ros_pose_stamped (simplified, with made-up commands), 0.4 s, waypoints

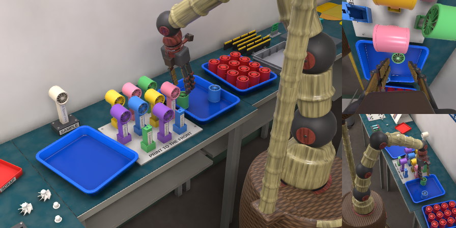R 531 154 905, 12 -26 -96, 93 37 2, 58. Base. Camera -565 781 1660, 72 -38 -58, -47 -88 -1
pose: {position: {x: 0.5305, y: 0.1543, z: 0.9046}, orientation: {x: 0.555, y: 0.820, z: -0.073, w: 0.123}}
gripper: {position: 0.0580}
base: {forward: 0.0000, left: 0.0000, turn_left: 0.000}

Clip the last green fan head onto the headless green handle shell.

pose: {position: {x: 0.5299, y: 0.1547, z: 0.8569}, orientation: {x: 0.550, y: 0.823, z: -0.076, w: 0.119}}
base: {forward: 0.0001, left: 0.0000, turn_left: 0.000}
